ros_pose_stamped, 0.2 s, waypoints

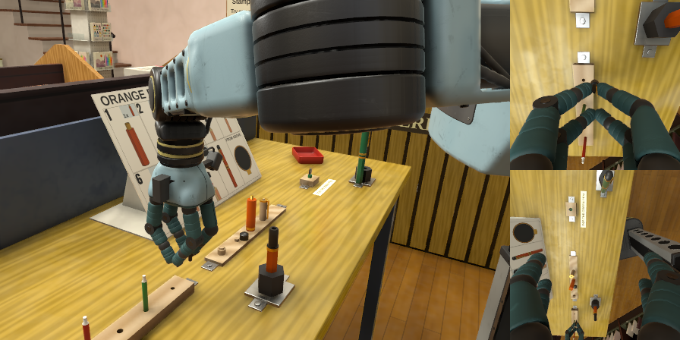R 250 -298 330, 0 0 -100, -97 26 0, 112, tips 19 -66 131, 19 66 131, -19 66 131, -19 -66 131. L 480 153 94, 1 0 -100, -95 32 -1, 2, tips 19 8 131, 19 -10 132, -19 -5 131, -19 7 131. Base. Camera 305 626 397, 15 -93 -34, -98 -17 4
right_pose: {position: {x: 0.2501, y: -0.2984, z: 0.3298}, orientation: {x: 0.609, y: -0.793, z: 0.000, w: 0.001}}
right_gripper: {position: 0.1117}
right_thumb: {thumb_x: 0.0186, thumb_y: -0.0659, thumb_z: 0.1311}
right_index: {index_x: 0.0186, index_y: 0.0657, index_z: 0.1312}
right_middle: {middle_x: -0.0186, middle_y: 0.0657, middle_z: 0.1312}
right_ring: {ring_x: -0.0186, ring_y: -0.0657, ring_z: 0.1312}
left_pose: {position: {x: 0.4801, y: 0.1533, z: 0.0942}, orientation: {x: -0.584, y: 0.811, z: -0.002, w: 0.003}}
left_gripper: {position: 0.0019}
left_thumb: {thumb_x: 0.0185, thumb_y: 0.0081, thumb_z: 0.1311}
left_index: {index_x: 0.0186, index_y: -0.0100, index_z: 0.1316}
left_middle: {middle_x: -0.0186, middle_y: -0.0054, middle_z: 0.1310}
left_ring: {ring_x: -0.0186, ring_y: 0.0067, ring_z: 0.1307}
base: {forward: 0.0000, left: 0.0000, turn_left: 0.000}

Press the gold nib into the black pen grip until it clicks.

right_pose: {position: {x: 0.2498, y: -0.2983, z: 0.3299}, orientation: {x: 0.609, y: -0.793, z: 0.000, w: 0.000}}
right_thumb: {thumb_x: 0.0186, thumb_y: -0.0658, thumb_z: 0.1312}
left_pose: {position: {x: 0.4269, y: 0.1340, z: 0.1369}, orientation: {x: -0.581, y: 0.814, z: -0.002, w: 0.000}}
left_gripper: {position: 0.0000}
left_thumb: {thumb_x: 0.0185, thumb_y: 0.0023, thumb_z: 0.1289}
left_index: {index_x: 0.0186, index_y: 0.0000, index_z: 0.1277}
left_middle: {middle_x: -0.0186, middle_y: 0.0017, middle_z: 0.1277}
left_ring: {ring_x: -0.0186, ring_y: -0.0002, ring_z: 0.1276}
base: {forward: -0.0001, left: 0.0001, turn_left: 0.000}
